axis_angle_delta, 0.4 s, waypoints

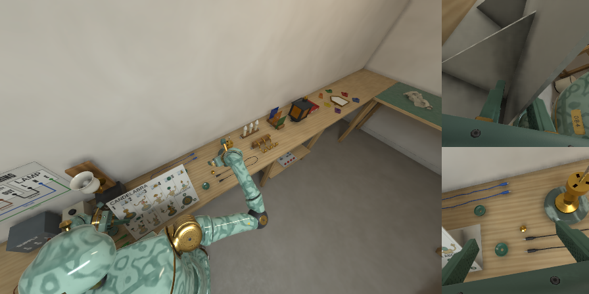R 337 -556 306, 64 1 -77, 1 -100 -1, 110. L 379 17 138, -30 -82 -49, -86 1 50, 30. Base. Camera -97 -286 1048, 52 -35 -78, -56 -83 -1

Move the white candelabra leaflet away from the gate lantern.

right position: 0.0 0.0 0.0
left position: 0.0 -0.2 -0.1; rotation: 0.90 -0.39 0.18 0.5; gripper: 0.0
base: 0.0 0.0 0.0
